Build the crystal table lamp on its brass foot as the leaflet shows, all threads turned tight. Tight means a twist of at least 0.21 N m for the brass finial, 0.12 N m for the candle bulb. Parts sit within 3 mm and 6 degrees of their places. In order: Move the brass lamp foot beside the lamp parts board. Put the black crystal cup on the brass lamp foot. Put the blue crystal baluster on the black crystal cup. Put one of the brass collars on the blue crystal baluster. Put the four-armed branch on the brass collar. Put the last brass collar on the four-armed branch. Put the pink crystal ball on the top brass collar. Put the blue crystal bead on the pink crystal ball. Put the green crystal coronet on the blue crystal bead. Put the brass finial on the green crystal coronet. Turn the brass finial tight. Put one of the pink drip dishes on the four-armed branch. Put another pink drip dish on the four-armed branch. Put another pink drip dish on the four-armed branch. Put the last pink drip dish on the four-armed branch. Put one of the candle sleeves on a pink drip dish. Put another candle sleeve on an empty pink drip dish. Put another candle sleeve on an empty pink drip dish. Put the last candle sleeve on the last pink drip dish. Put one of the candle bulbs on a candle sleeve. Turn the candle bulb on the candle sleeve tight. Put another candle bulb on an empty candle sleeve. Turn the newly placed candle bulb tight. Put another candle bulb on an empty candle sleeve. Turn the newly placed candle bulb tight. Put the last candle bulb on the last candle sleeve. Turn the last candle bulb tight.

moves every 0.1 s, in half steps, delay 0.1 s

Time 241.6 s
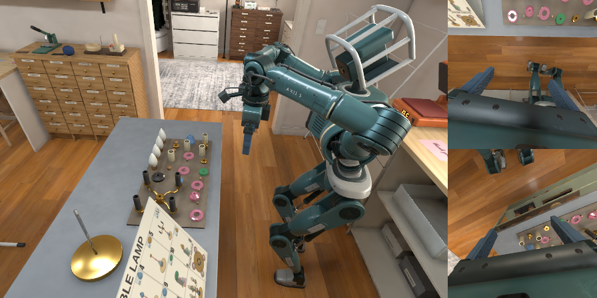C538 R531633479500600500476500403110e568589544 L525611402499600501523500597110e585569359

hold
R500494500 L500494500
R500482500e500482500 L500482500e500482500
R500464500e500464500 L500464500e500464500
R500450500e500452500 L500452500e500454500
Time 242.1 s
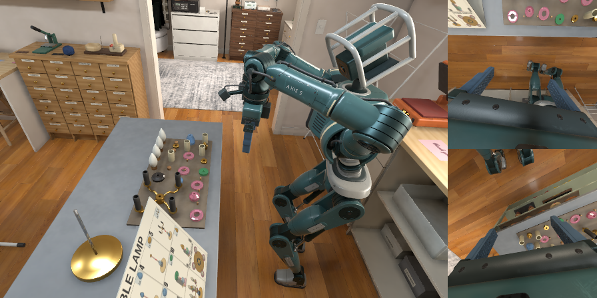C538 R531629479500600500476500403110e568585544 L524607402499600501523499597110e585565359

R500446500e502452499 L500446500e500452503
R500452500e502454499 L500452500e501454502
R500458500e500458500 L500458500e500458500
R500462500e498460501 L500462500e499460498
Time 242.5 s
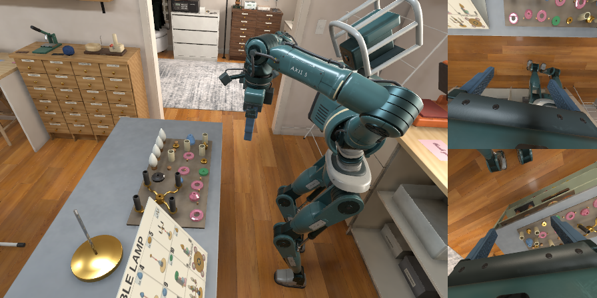C538 R531619479500600500476500403110e568575544 L525597402499600501523499597110e585556359

R500472500e497466503 L500472500e499464496
Re498482501
hold
hold
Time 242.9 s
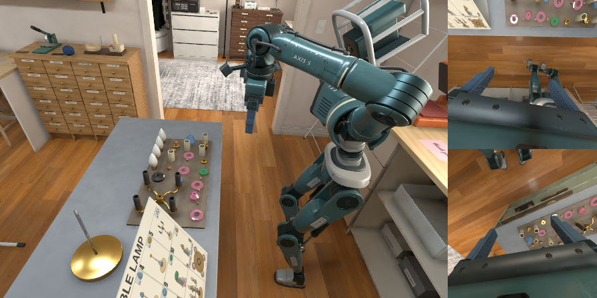C538 R531616479500600500476500403110e568571544 L525593402500600501523499597110e585551359

hold
hold
B501500501
B503502507
B508506518
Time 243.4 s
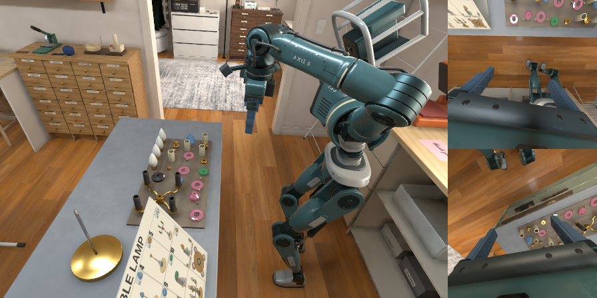C538 R531615479500600500477500403110e567571543 L525593402499600501522499597110e585551358

B513510530
B518513541
B522516552
B525519560
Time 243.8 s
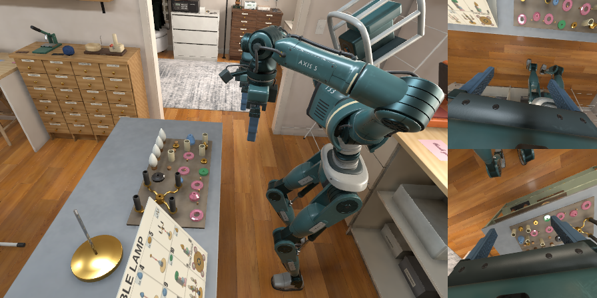C538 R522615463500600500488500401110e550571532 L525593386499600500511500599110e590551350

B528522567
B530524574
B532525578
B533526580
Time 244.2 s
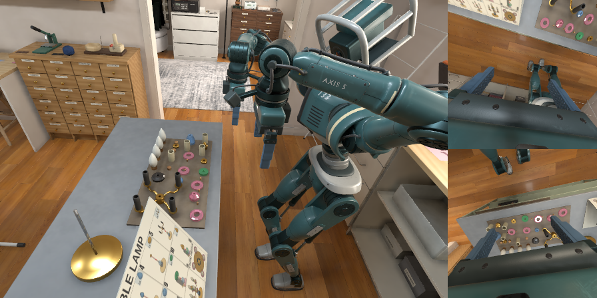C538 R512615436500600500506500400110e524571505 L529593361499600501493499600110e601551336

B533527580
B533526580
B532525577
B531524574
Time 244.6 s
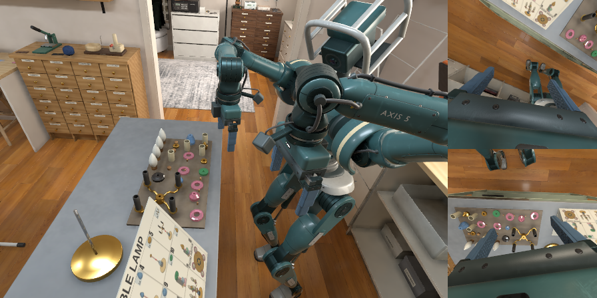C538 R507615400500600500529500404110e502571470 L540593331499600500469499595110e616551323

B528522567
B524519559
B521516551
B517513541
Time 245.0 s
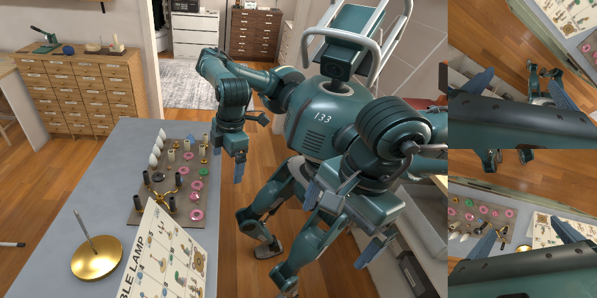C538 R509615370500600500547500412110e492571440 L555593308499600500452499588110e630551316

B513509530
B508505518
B503502508
hold
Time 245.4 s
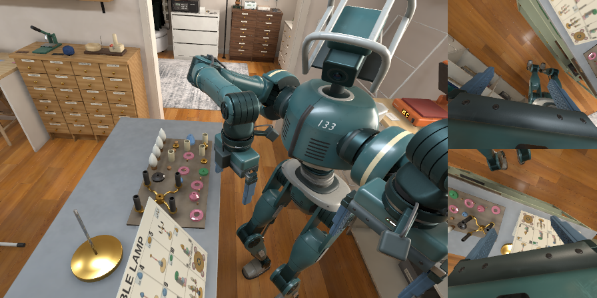C538 R511615358500600500554500416110e489571429 L562593300499600500445499584110e635551314

hold
hold
hold
R497502503500502500500
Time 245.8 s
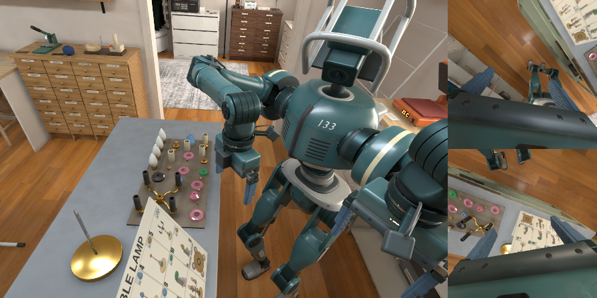C538 R511615359500600500554500416110e489571430 L562593301499600500445499584110e635551314

R495504507502506499497
R487508513502514496500
R481510521503520495500
R475514526502526493497
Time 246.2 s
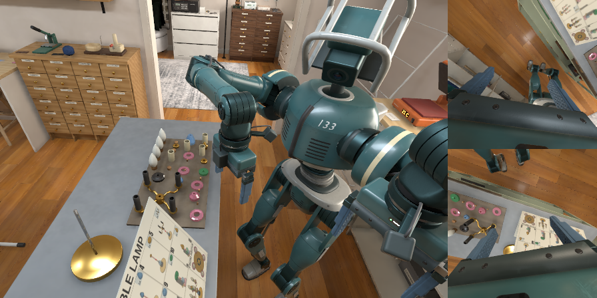C538 R509617361503600501546500411107e487572432 L562593301499600500445499584110e635551314

R472516526504532492493
R472516526502536490500
R474516525502538490495
R471516524501538489500
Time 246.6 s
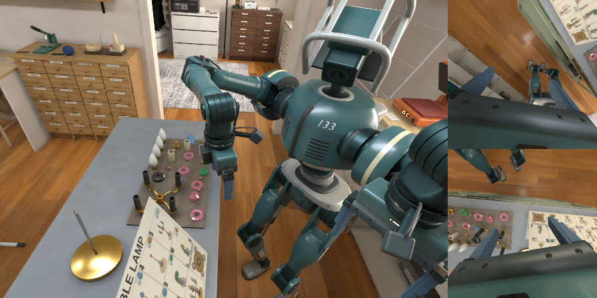C538 R503620367509600501522499403095e483575439 L562593301499600500445499584110e635551314

R468516524501538489500
R468518524501538489500
R467518522501538489500
R465518521501538489500
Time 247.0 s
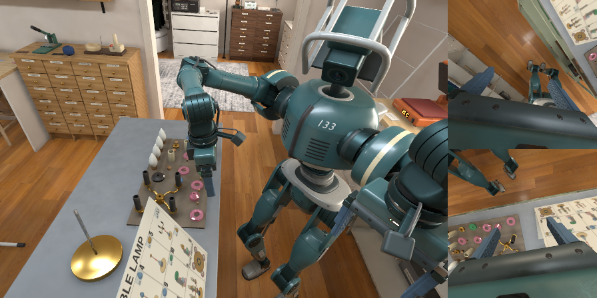C538 R496624372518598498494499400095e479578447 L562593301499600500445499584110e635551314

R466516518500538490494
R467516514497538490500e491506539
R469514510495538491494e492506540
R469514510495538491500
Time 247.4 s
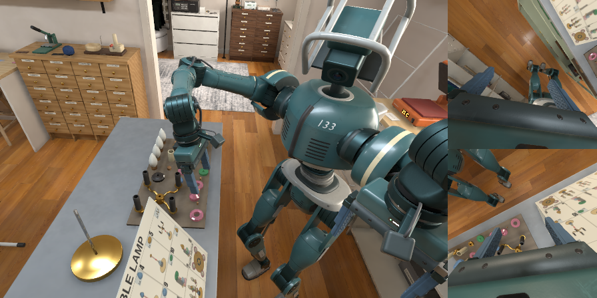C538 R489627375523597491467499406085e477581455 L562593301499600500445499584110e635551314

R466514510495538491495
R465516508494538492500
R465516505494538492500
R465514505494538489500
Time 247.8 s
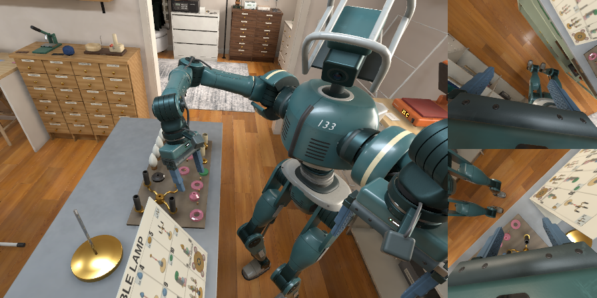C538 R482630377525595480442498419080e475584462 L562593301499600500445499584110e635551314

R464514504494538489500
R464516501495538491500
R463514499494538492496
R463514497492538494500
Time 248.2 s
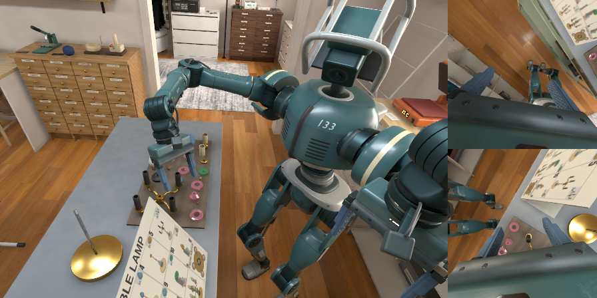C538 R475633377525592469422500438076e475587468 L562593301499600500445499584110e635551314

R462514495489538496495
R461516494489538496500
R461514494490538498495
R460514492490538498500e501502517
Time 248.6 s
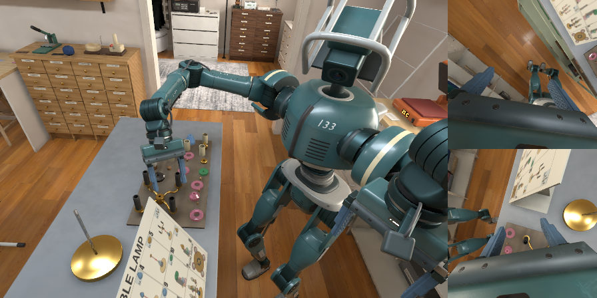C538 R466637376517588456407499462066e474590473 L562593301499600500445499584110e635551314

R461514491489538499500
R460514489487538497500
R461516488489538496500
R460516486490538498500
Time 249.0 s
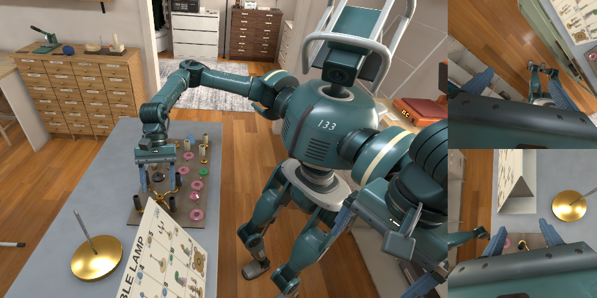C538 R458640374505584446401499489066e475591476 L562593301499600500445499584110e635551314

R460514486489538499496
R459514485489540499500
R458516483488540502492
R453518481490538503500
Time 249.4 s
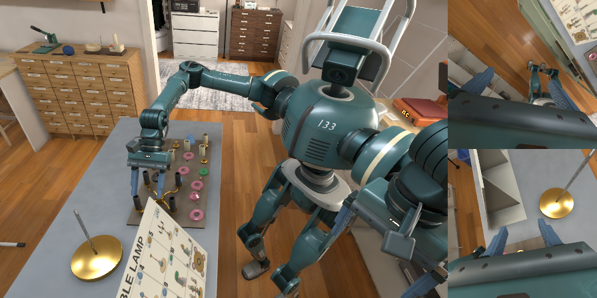C538 R449643371489580441402500518058e474592475 L562593301499600500445499584110e635551314

R455516480491538505495
R457516479491538505500
R457516479489540506500e499494470
R457518479488540505500e499494467
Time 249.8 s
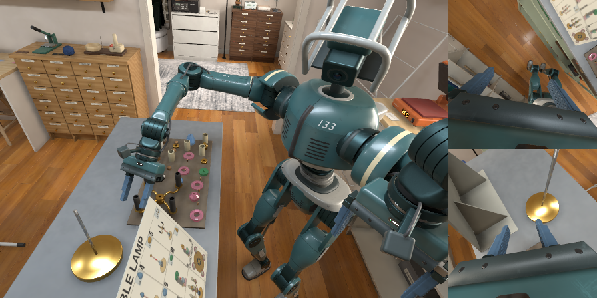C538 R440647366470575441410499544053e474591470 L562593301499600500445500584110e635551314

R459514479488538505500e499502467
R461516481491538505500
R461518481491536505497
R465516480493530504500
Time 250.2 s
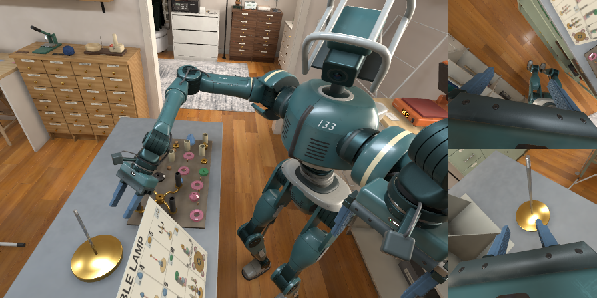C538 R432650362452570446425500566053e474593462 L562593301499600500445499584110e635551314

R470514483495524504500
R479510487497516503500
R488506492497510503500
hold
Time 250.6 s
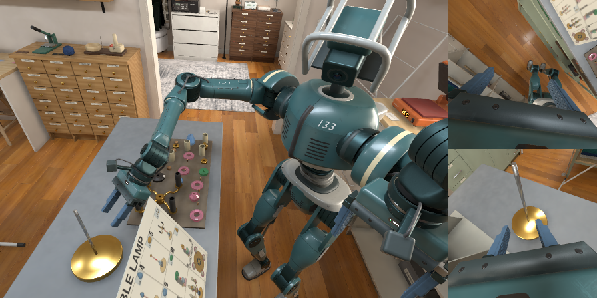C538 R427652359444567451434500575050e474596457 L562593301499600500445499584110e635551314

hold
R500500500
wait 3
R493502498
R486504496
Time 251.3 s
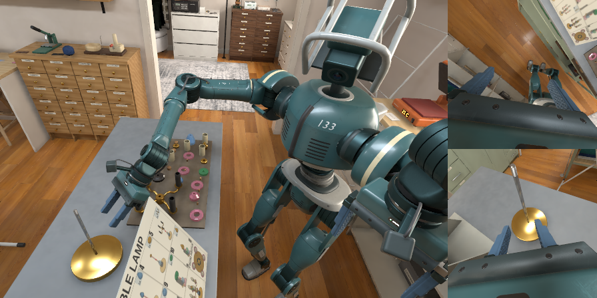C538 R427653359444567451435500576050e474596456 L562593301499600500445499584110e635551314

R473510489
R465512483500502500488
R460512476
R460512474500500500487
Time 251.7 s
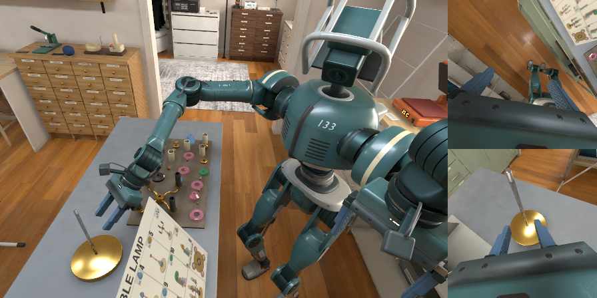C538 R420655356444567452435500576039e475599450 L562593301499600500445500584110e635551314

R461512472
R467510473
R476508478
R483504486
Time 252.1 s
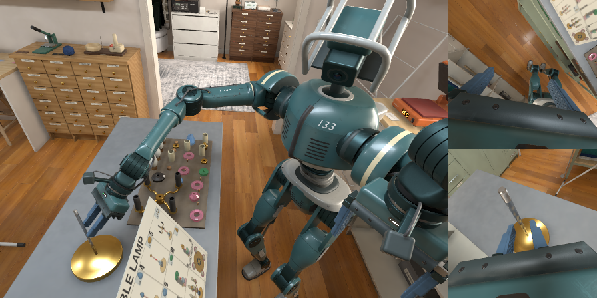C538 R413657351444567452435500576031e477603442 L562593301499600500445500584110e635551314

hold
hold
R500500500
R500500500500500500470
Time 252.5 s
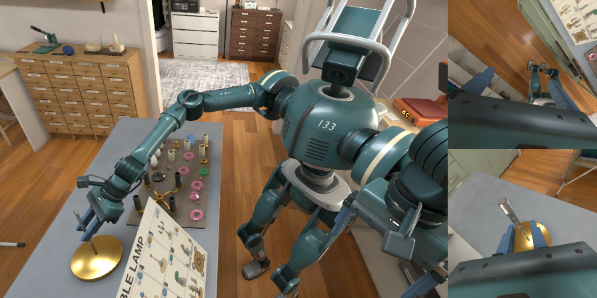C538 R411657349444567452435500576031e478604440 L562593301499600500445499584110e635551314

hold
R500500500
hold
hold
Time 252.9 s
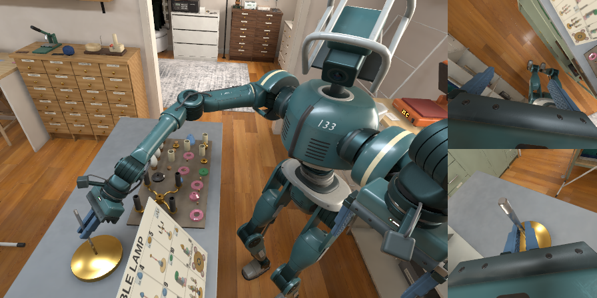C538 R411657349444567452435500576008e478604440 L562593301499600500445499584110e635551314

hold
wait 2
R500492500
R498482501
R497466505
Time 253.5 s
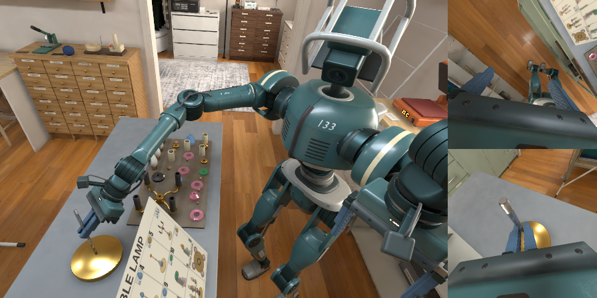C538 R411657349444567452435500576008e478603440 L562593300499600500445499584110e635551314

R492450515
R478446536e490468529
R467446554
R463440572
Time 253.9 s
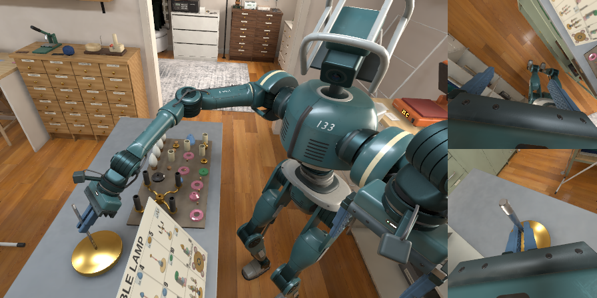C538 R408655356446570453435501576008e476601445 L561593300499600500445499584110e635551314

R466448578
R471456578497500505500
R479470578
R484468581
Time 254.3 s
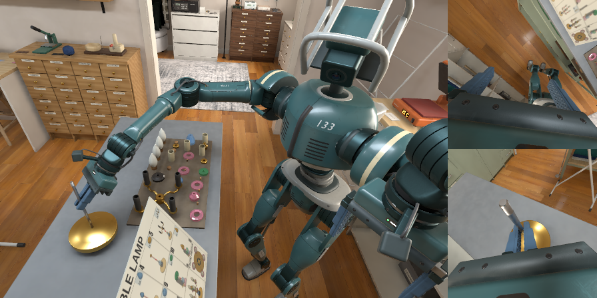C538 R401653373445569453435500576008e474599460 L561593300499600500445500584110e635551314

R489468584
R495466585
R501468582
R505468581
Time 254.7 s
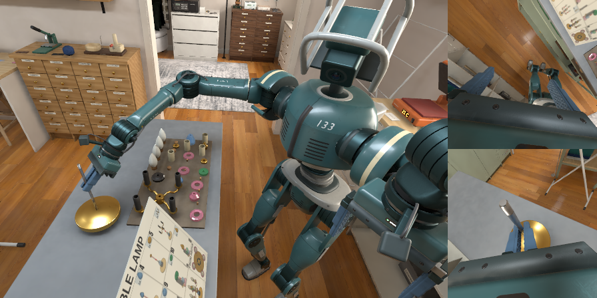C538 R399653391445569454435499576008e474599475 L561593301499600500445500584110e635551314

R506468583e516492575 Le500500500
R505468581e518492571 Le500500500
R505468581e521494569 Le500500500
R505468581e527492574
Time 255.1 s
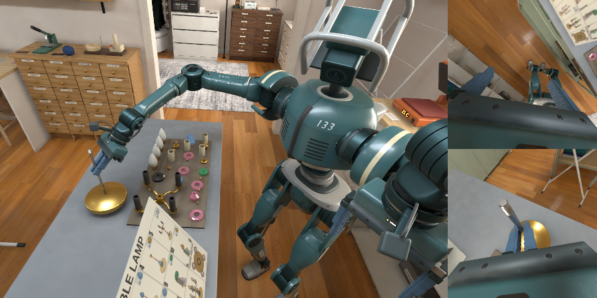C538 R400653409445569453435500576008e478598491 L561593301499600500445500584110e635551314

R505470581e530496571
R505468581e532498567
R504468583e530502558 Le502502499
R505468581e535502562
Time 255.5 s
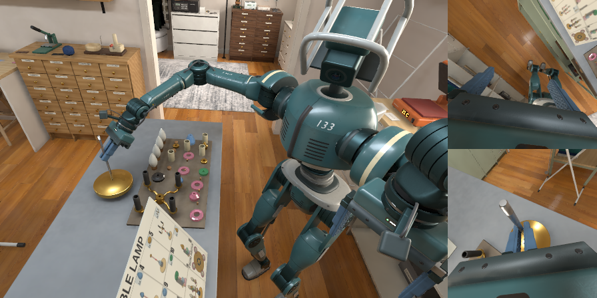C538 R400653427445570453435500576008e483599504 L561593301499600500445500584110e635552314

R505468581e539502559
R505470581e538504555
R504468580e533506546
R502468581e534506544
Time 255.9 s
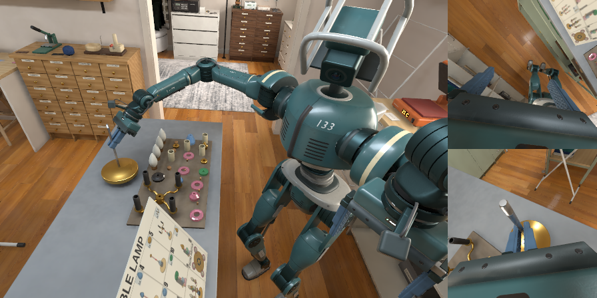C538 R401652444446570453435500576008e490600514 L561593301499600500445500584110e635551314

R504470583495500507500e536506540
R505472584
R505472584
R505470581
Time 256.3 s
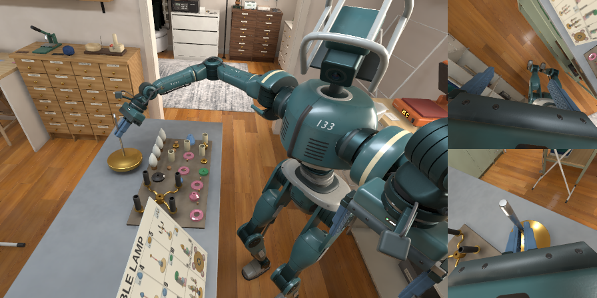C538 R401652462445569453435500576008e498601522 L561593301499600500445500584110e635552314

R505470581
R504470583
R504472583
R505474584
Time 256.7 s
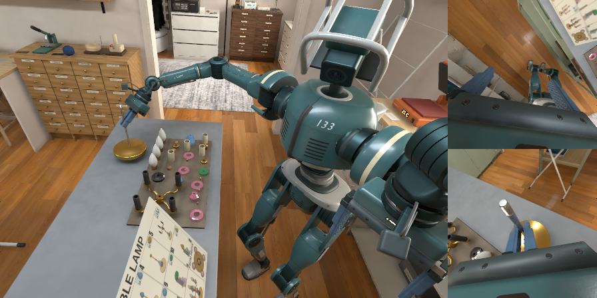C538 R401652480445569452435500576008e503602527 L561593301499600500445500584110e635552314

R506474583
R506472583
R508472582
R512474581
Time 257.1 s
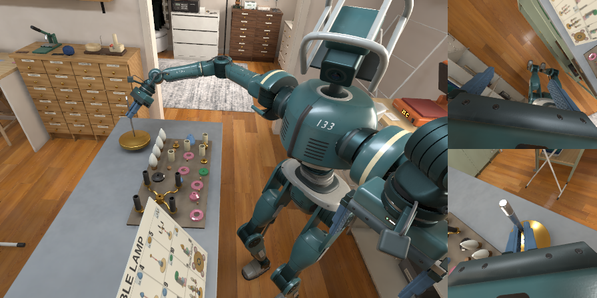C538 R402652498445569453435500576008e507602530 L561593301499600500445500584110e635552314

R518474581
R527474579
R535474577497502505500
R546476571
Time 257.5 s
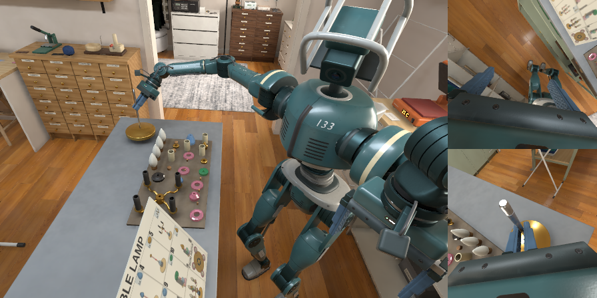C538 R407651515444568453435500576008e512602533 L561593301499600500445500584110e635552314

R553476567e542510522
R563478557
R570476546497500505500
R578476531
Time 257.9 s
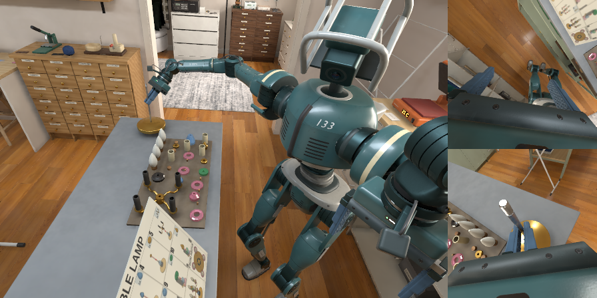C538 R418652529444569453436500576008e523604538 L561593301499600500445500584110e635551314

R579474520
R567478509
R551480502
R533486499
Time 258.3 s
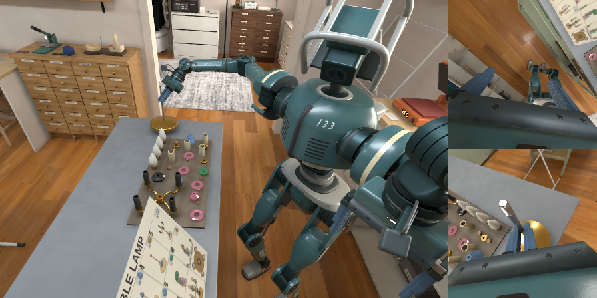C538 R432652532444568453435500576008e536604542 L561593301499600500445500584110e635551314

R519490497
R509494498
R504496499
R504496499
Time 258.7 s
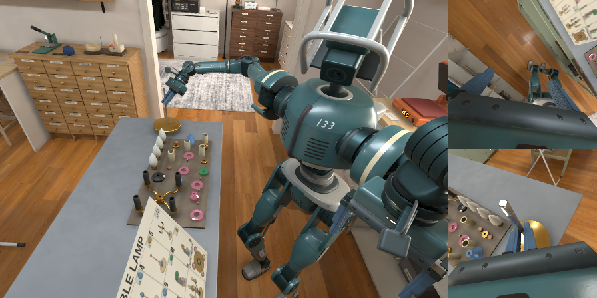C538 R434655532444568452435500576008e538605542 L561593301499600500445500584110e635551314

R504496499
R504494499
R506494501
R506494501
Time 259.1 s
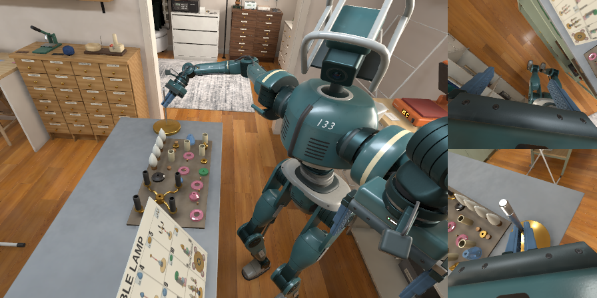C538 R434657531444568453435500576008e537605542 L562593301499600500445500584110e635551314

hold
hold
hold
R504504499497500503527
hold
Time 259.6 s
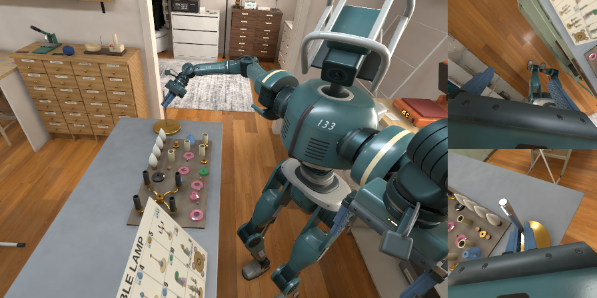C538 R433657531444568453435500576009e536605542 L562593301499600500445500584110e635551314

R507504502
hold
hold
hold
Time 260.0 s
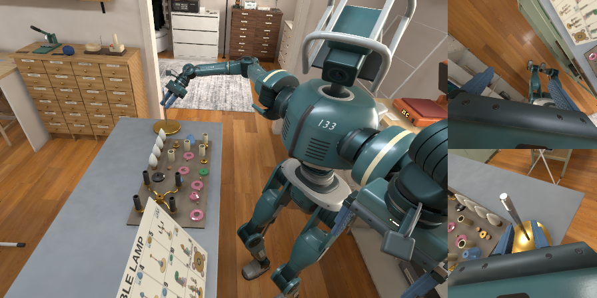C538 R434658531443567452435500576035e537606542 L562593301499600500445499584110e635551314

R504498502
R508496506
R514488514
R524480522e521506503
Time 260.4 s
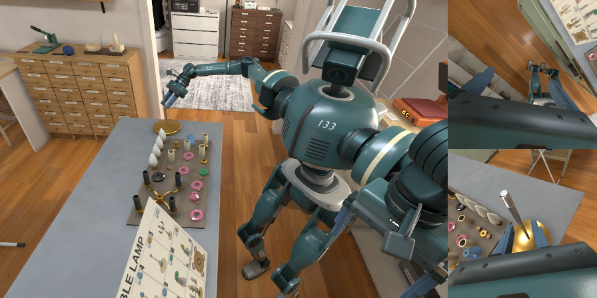C538 R436657533443567452435500576035e539606542 L562593301499600500445499584110e635551314

R532474533e529504504
R543470542
R544470544
R540472539
